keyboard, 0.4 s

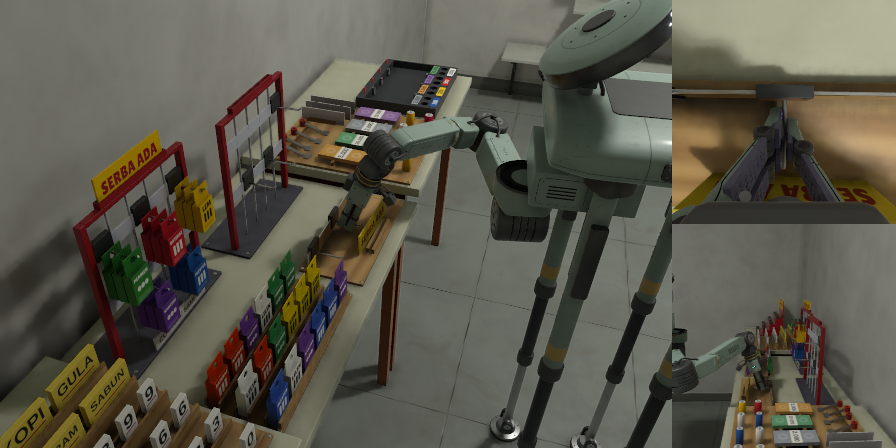R 27 932 1283, -32 94 12, 34 0 94, 3. Base. Camera 1729, 0 59 81, 100 0 0

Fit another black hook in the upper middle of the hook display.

> r19 x3
